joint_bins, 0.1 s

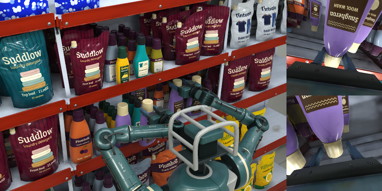R joints 108 69 -71 119 42 -59 59, 536 -291 1250, 100 4 1, -4 100 0, 74. L joints 129 12 -78 120 44 -111 94, 400 -11 1251, 100 0 0, 0 100 -1, 51. Torso joints 284. Base. Camera -830 854 2121, 73 -50 -47, -56 -83 0

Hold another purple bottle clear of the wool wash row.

128 128 128 128 128 128 128 170 128 128 128 128 128 128 128 96 128 128 128 128
